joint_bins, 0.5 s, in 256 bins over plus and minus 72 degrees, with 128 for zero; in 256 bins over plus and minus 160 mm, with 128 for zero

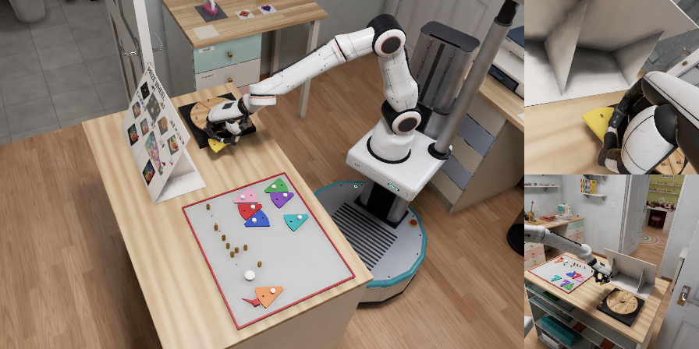R joints 39 18 105 -51 35 55, 521 -451 78, 1 -2 -100, 31 -95 2, 1, tips 24 49 154, 26 79 156, 9 64 89, -14 60 80, -31 60 72. Torso joints 464. Base. Camera 1360 394 1267, -52 -40 -75, -65 75 5

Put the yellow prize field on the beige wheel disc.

149 139 111 152 120 93 0 128 128 128 128 128 128 128 128 128 128 128 128 128 128 128 128 128 128 128
